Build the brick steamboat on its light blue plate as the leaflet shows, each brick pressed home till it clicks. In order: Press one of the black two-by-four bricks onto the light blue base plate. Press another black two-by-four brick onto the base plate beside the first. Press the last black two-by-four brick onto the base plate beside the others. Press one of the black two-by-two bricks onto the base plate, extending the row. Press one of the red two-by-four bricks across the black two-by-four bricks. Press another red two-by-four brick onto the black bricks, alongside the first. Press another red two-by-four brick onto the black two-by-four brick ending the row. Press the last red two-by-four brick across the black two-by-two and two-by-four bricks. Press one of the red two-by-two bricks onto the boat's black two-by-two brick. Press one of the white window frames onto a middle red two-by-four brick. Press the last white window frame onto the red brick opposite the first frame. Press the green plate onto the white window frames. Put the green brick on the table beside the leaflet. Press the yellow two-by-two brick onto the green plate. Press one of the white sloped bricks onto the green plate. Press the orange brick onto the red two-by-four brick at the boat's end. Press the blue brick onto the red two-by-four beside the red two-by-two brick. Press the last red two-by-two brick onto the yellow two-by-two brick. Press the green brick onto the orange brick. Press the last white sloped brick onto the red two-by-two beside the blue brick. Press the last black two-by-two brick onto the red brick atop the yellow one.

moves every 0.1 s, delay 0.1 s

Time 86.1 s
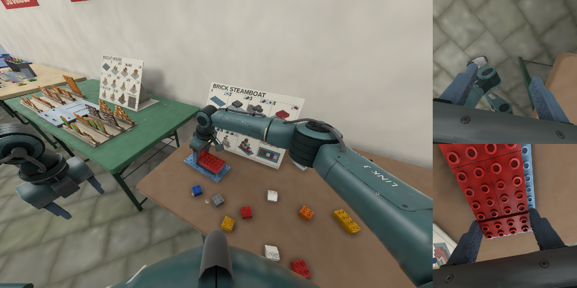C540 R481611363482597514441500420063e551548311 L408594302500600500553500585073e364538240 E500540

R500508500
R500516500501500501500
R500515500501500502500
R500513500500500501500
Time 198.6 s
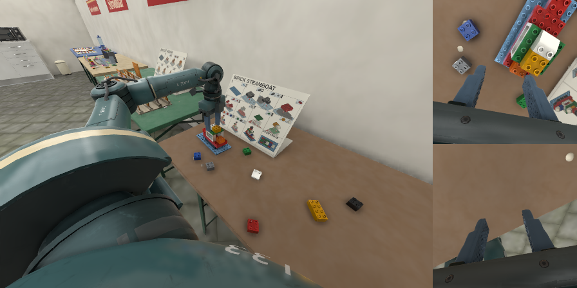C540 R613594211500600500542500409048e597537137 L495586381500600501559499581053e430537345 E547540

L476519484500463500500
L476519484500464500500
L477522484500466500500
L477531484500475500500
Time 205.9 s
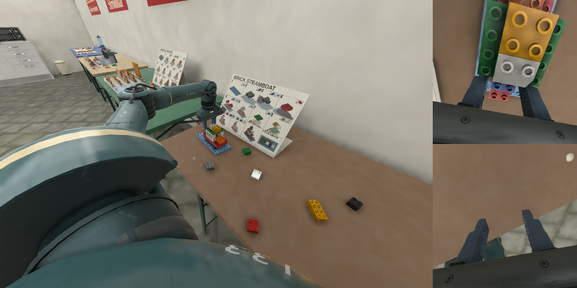C540 R613594211500600500542500409048e597537137 L492606406501600500417501444041e442543349 E547540

L500487500
L500472499500500500512
L500456499
L502449496
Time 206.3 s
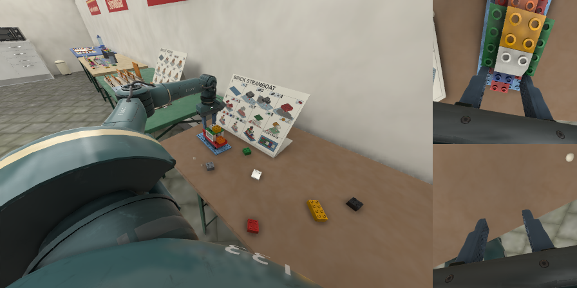C540 R613594211500600500542500409048e597537137 L492598406501600500417501444049e441541349 E547540

L507457479499501500500
L513472461500503501500
L516493450500507501500
L518508445500511500500
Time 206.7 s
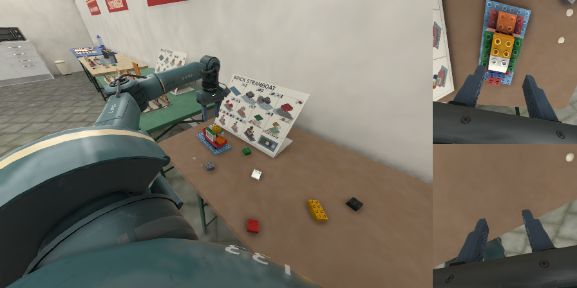C540 R613594211500600500542500409048e597537137 L495582395500600501416500446053e438537348 E547540

L519516443499513500500
L520516441499514500500
L520516441499514500500
L519517441499515500500e501501501
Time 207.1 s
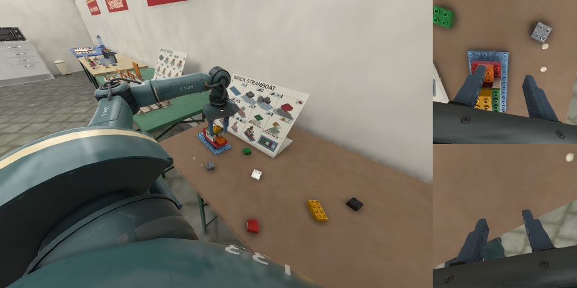C540 R613594211500600500542500409048e597537137 L503587370500600500407500463053e432538346 E547540

L520517441499515500500e506501503
L520516442499515500500e512501506
L520517442499515500500
L520516442500515500500
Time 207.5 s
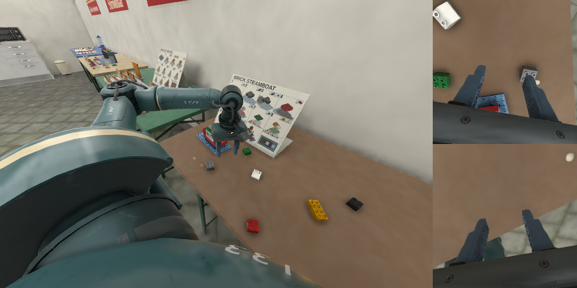C540 R613594211500600500542500409048e597537137 L511594345500600500401500485053e434539347 E547540

L519516442500514500500
L520516442499514499500
L520516442499514499500
L519515442499513500500
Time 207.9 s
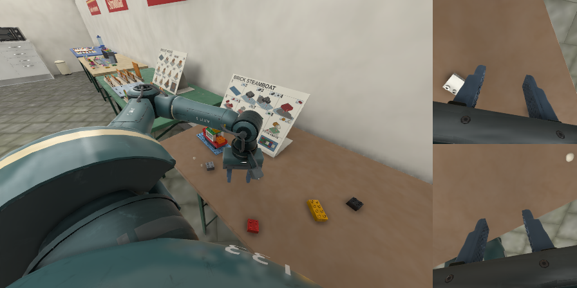C540 R613594211500600500542500409048e597537137 L519601320500600500400500506053e447542351 E547540

L519514445500509500500
L518515448500506500500
L512517463e540513495
L507517479499501500500e521510496
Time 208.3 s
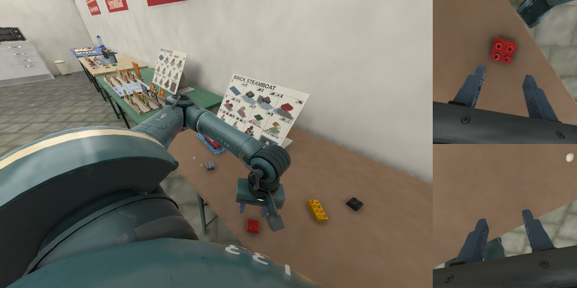C540 R613594211500600500542500409048e597537137 L526607297500600501402500519053e471549351 E547540

L503511492
hold
hold
hold
hold
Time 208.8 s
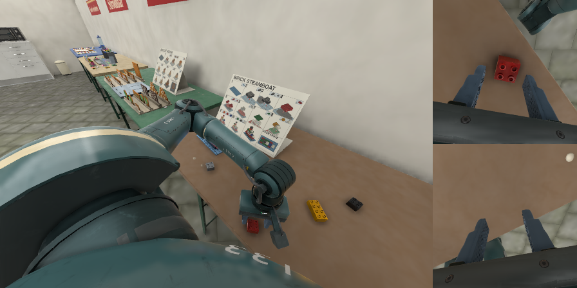C540 R613594211500600500542500409048e597537137 L527611294500600500402500519053e477552350 E547540

L498511499500501500500
L497520499500501500468
L498516499500501500500
hold
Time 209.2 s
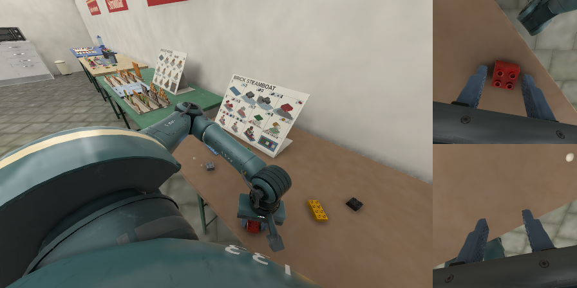C540 R613594210500600500542500409048e597537137 L527617293500600500402500520044e476554350 E547540

hold
hold
hold
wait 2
L498490508
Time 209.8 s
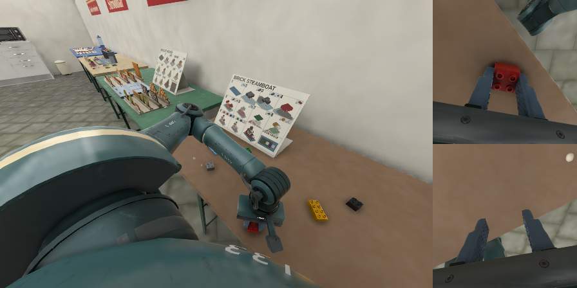C540 R613594211500600500542500409048e597537137 L527617293500600500402500520031e476555349 E547540

L495480519
L490478536500504500500
L485481551500508500500
L483482559500512500500
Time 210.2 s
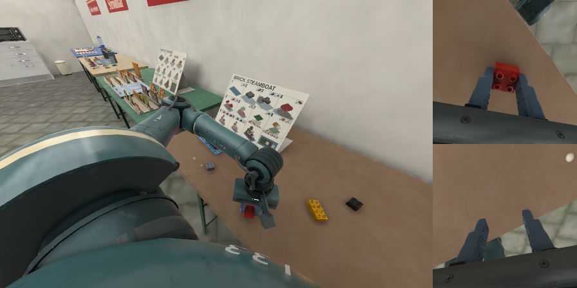C540 R613594211500600500542500409048e597537137 L524610305500600500403500524031e468550351 E547540

L483481561500515500500
L483481560500517501500e456483494
L483481561501518501500e466486492
L483482561501518500500e472489492
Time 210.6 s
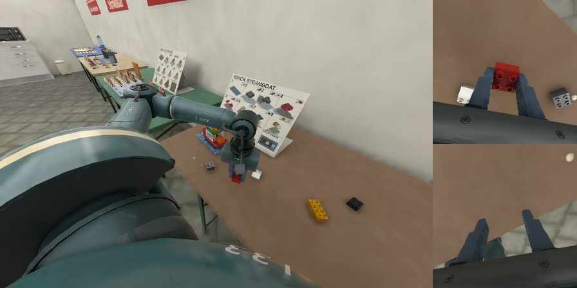C540 R613593211500600500542500409048e597537137 L517601331500600499411500545031e445541350 E547540

L483482561500518500500
L483482561500518500500
L484481561500518500500
L483482560500518501500
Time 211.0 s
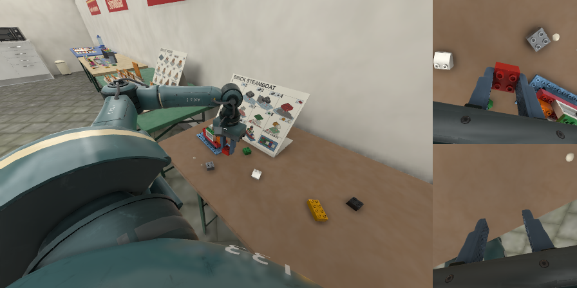C540 R613594211500600500542500409048e597537137 L510593358500600499425501566031e435538347 E547540

L484482560501517500500
L484482559501514500500
L485485555501510500500
L490496542
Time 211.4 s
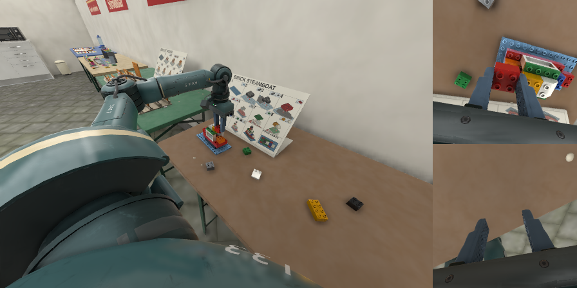C540 R613594211500600500542500409048e597537137 L503585383500600499441501581031e436537347 E547540

L495506525501502501500
L498507511
hold
L500501500
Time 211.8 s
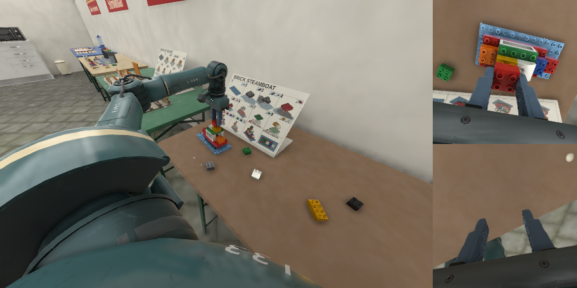C540 R613594210500600500542500409048e597537137 L501586393500600500444500583031e439537349 E547540

L500501500
hold
hold
L501503500
L501505500500500499500
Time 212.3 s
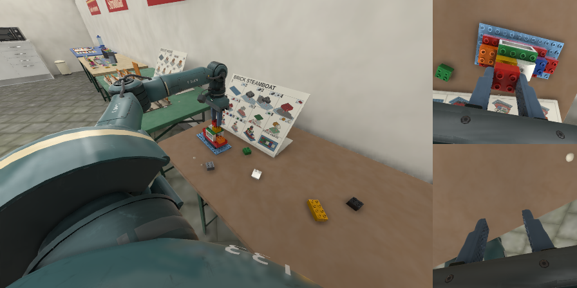C540 R613594211500600500542500409048e597537137 L500586393500600500444500583031e439537349 E547540

L500506501
L500506500
L500509500
L500513500
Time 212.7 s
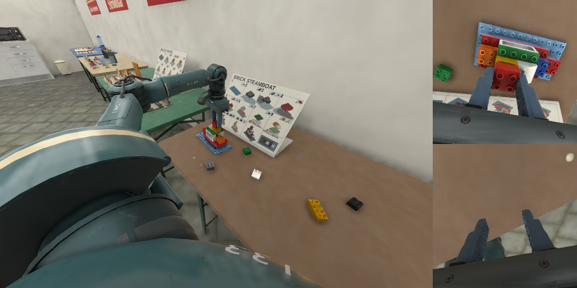C540 R613594211500600500542500409048e597537137 L501588393501600500444500583031e439538349 E547540

L500512500
hold
hold
L500505500
L500502500500500500510
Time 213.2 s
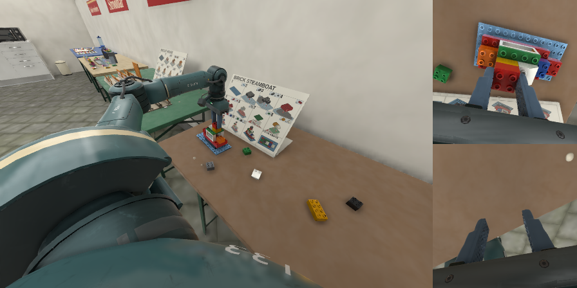C540 R613594211500600500542500409048e597537137 L501590394501600501444500583031e439538349 E547540

L500501500
hold
L500499500
hold
hold
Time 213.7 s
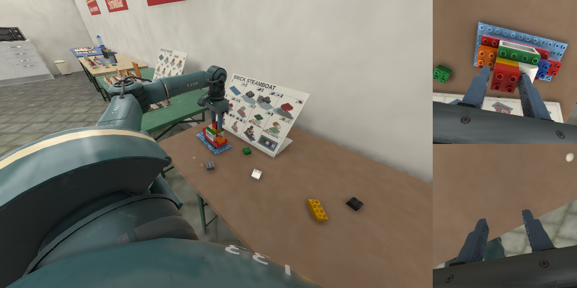C540 R613593211500600500542500409048e597537137 L501590393501600501444500583041e439538348 E547540

hold
L501487500e502494500
L504476501500500500512e507490502
L520479505500502500500
L536494509500504501500
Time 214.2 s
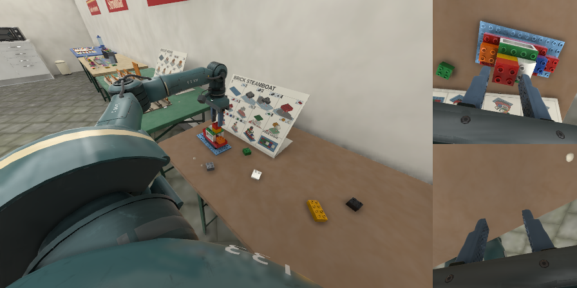C540 R613594211500600500542500409048e597537137 L501585393501600501444500583043e440536349 E547540

L547514506499508501500
L548530499499511500500
L544538486500513500500
L539540475501513500500
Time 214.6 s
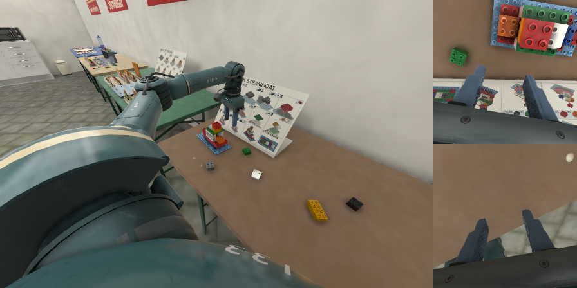C540 R613594211500600500542500409048e597537137 L519589395500600500453500588053e457537352 E547540

L533537466500511500500
L526534462500509500500
L516529471500506500500
L508524483
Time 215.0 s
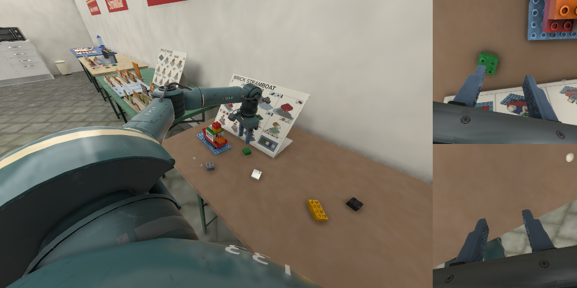C540 R613594211500600500542500409048e597537137 L534605382499600500469500595053e464543352 E547540

L503514493
hold
hold
hold
